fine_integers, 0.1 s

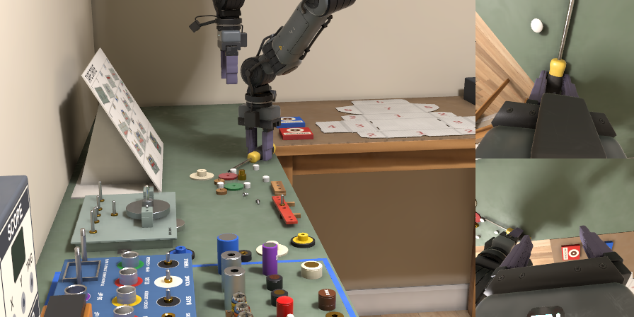R 138 -223 180, 1 3 -100, 6 -100 -3, 94. L 76 -52 13, 0 0 -100, 80 -60 0, 33. Base. Camera 267 1793 526, -7 -96 -27, -100 8 -2
13778,-22296,17985,-31121,-991,-213,9400,7643,-5234,1348,-28090,-14020,4,3250,0,0,0

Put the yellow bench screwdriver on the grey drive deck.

13785,-22296,17988,-31122,-991,-214,9400,7806,-4416,3848,-28260,-13798,111,27,-11,-3,-1
